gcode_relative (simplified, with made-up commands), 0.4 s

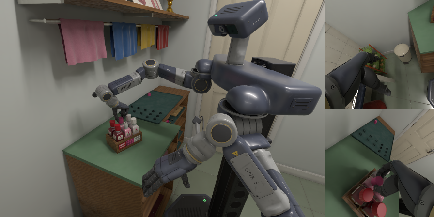R 541 -257 164, 0 0 -100, -50 -87 0, 24, tips 15 26 124, 24 65 124, 6 65 124, -10 43 55, -22 42 50. L 293 294 264, 0 0 -100, -100 0 0, 96, tips 15 12 123, 21 -106 124, 4 -106 125, -13 -107 122, -28 -104 102. Base. Camera 336 617 678, -5 -89 -45, -100 4 4

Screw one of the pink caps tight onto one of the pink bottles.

T1 G91 G1 X0.0 Y0.0 Z0.0 A0.0 B0.0 C0.0 S30.1
T1 M100 (thumb) -3.5 -27.2 7.2
T1 M100 (index) 1.6 14.5 3.8
T1 M100 (middle) 0.2 15.1 5.2
